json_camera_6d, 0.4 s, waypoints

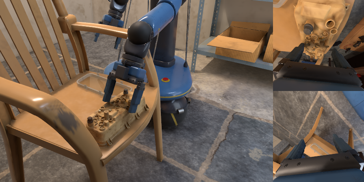R -147 -231 1120, -32 94 13, 88 25 40, 94. L -53 39 726, -29 95 9, 81 30 -50, 94. Camera 905, 0 -86 -52
{"right": {"position": [-0.147, -0.231, 1.120], "rotation": [-0.341, -0.243, 0.908, 0.882, 0.250, 0.398], "gripper": 0.094}, "left": {"position": [-0.053, 0.039, 0.726], "rotation": [0.505, 0.072, 0.860, 0.812, 0.298, -0.502], "gripper": 0.094}}

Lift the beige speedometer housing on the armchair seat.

{"right": {"position": [-0.147, -0.230, 1.119], "rotation": [-0.341, -0.243, 0.908, 0.883, 0.249, 0.398], "gripper": 0.094}, "left": {"position": [-0.053, 0.049, 0.734], "rotation": [0.503, 0.069, 0.861, 0.815, 0.295, -0.499], "gripper": 0.054}}
